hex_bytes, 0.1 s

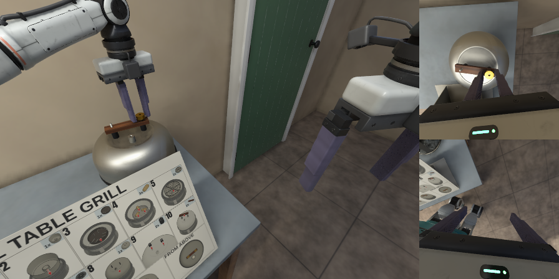R 230 238 192, 0 100 0, 99 0 16, 128. L -211 281 461, 0 100 0, 72 0 70, 34. Base. Camera 551, 0 63 77, 100 0 0

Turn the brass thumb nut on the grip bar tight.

800800800800800800000800800800801806582BBC800800800
